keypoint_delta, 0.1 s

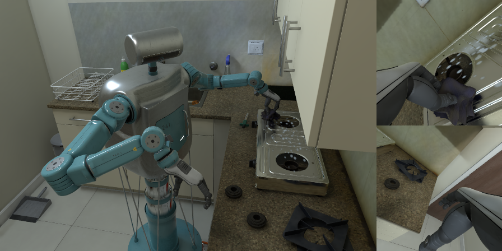R -16 639 673, 0 100 0, 90 0 -44, 92, tips 15 -7 124, 21 101 125, 4 100 125. L 439 780 1482, 1 100 -1, -100 1 5, 12, tips 31 -24 126, 22 -55 127, 6 -48 125. Base. Camera 1762, -2 50 87, 100 4 0

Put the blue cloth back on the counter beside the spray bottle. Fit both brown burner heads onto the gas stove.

R501500501496500501504500497t500500500i500499500m500500500 L501501536510499501486499503t490456483i496529486m499510494 B500500500
